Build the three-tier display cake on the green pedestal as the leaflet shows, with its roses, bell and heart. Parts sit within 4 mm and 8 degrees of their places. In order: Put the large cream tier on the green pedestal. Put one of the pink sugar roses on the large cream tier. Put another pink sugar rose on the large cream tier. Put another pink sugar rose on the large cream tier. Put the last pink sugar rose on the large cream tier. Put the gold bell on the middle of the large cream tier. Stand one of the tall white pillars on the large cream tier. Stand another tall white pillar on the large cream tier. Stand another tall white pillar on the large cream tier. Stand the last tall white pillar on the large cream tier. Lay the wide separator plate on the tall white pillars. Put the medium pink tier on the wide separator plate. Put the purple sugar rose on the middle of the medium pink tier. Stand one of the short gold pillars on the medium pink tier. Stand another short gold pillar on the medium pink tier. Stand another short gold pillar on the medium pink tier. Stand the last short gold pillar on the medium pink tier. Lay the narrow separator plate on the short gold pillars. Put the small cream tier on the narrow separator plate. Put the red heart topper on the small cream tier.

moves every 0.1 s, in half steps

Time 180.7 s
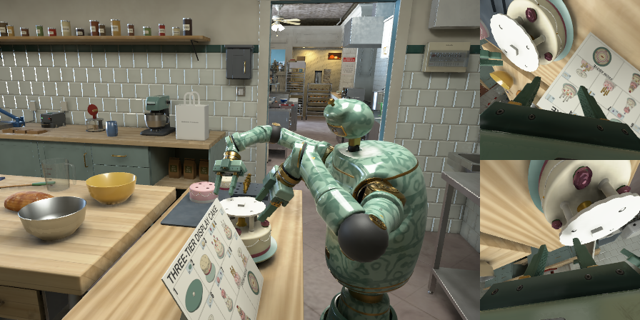C515 R485614538482573434591487461053e540573633 L514602481449581528505536407073e561581397

R456514545495516494500 L444504595502498501500
R454514543496518492503 L437504592502498501497
R454514543496518492500 L430504588
R456516545495516494503 L426504583
R456514545495516494500 L423502580503500502500
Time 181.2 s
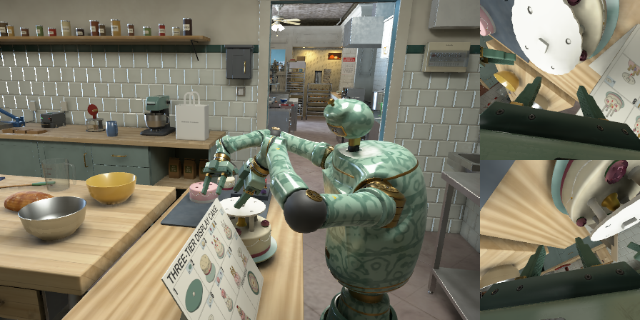C515 R473618550476571433583479448059e541578635 L496603505449581528506536407070e537577419

R456514545496518492504 L422502582
R454514543496518492500 L422504582
R454516543495516494503 L423504580502498501500
R454514543495516494500e495510497 L423502580503498502497
R457516543496518492503e495506494 L423502580
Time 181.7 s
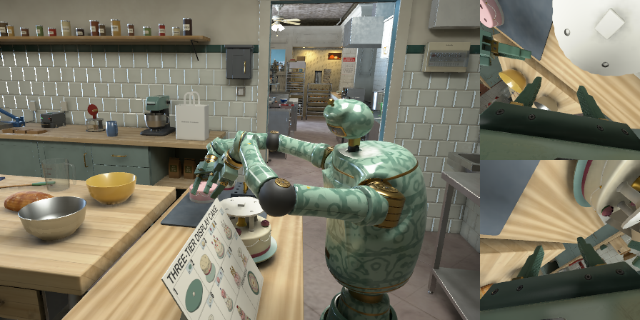C515 R460623562471570434572471437069e540582635 L475604528449581529507538408067e525579443

R457514543495518494500e495508494 L421502579
R458516541495516494500e490516490 L421502579
R462518539495514494500e490524490 L421508579502498504500
R467518533496512495503e491524491 L425518574
R473516527498512496500e491522491 L437540561
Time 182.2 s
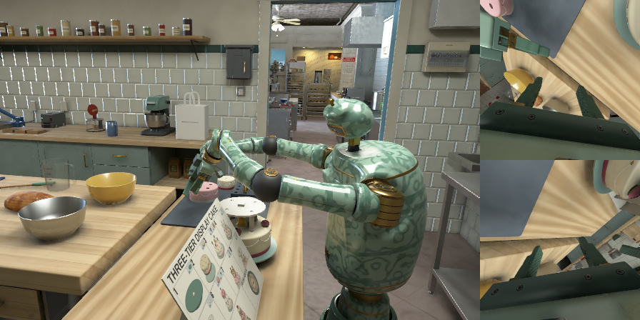C515 R449628572467569435561463430072e537587633 L455608549449581529507538408067e522581472

R479516522498510496500e491522491 L454564543
R485514514500506497500e497518493 L472576522
R490514507500504500500e496516495 L488578506
R494510505500504500500 L495562497
R498508503 L498542496
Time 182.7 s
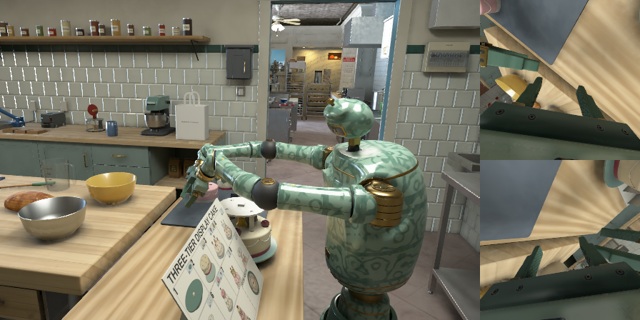C515 R446631575465569436557461427072e536592631 L450626554448580530507539408067e522591481

R500506503 L500526497
R502504501 L501514498
R500502500 L501506498
hold
hold
hold
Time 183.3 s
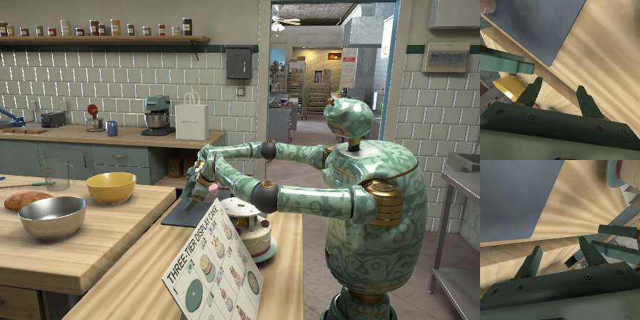C515 R446632575465569436557461427072e535592631 L450629554448580530507539408067e522593480

B500498499
B499492498
B499483497
B499474495
B498467493
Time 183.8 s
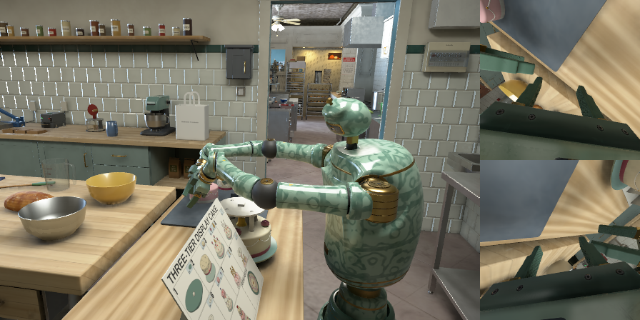C515 R447632586464569437556461426072e537592638 L451629565448580530506539408067e522593488

B497460492
B497454491
B497450490
B497447490
B497446490
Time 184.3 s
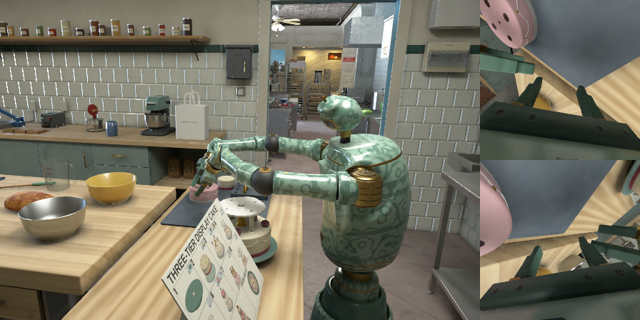C515 R451632619462569438553461424072e543592666 L455629597449580532503539408067e523593517

R503498500 B497446489
B497448490
B497451491
B497457491
B497464492
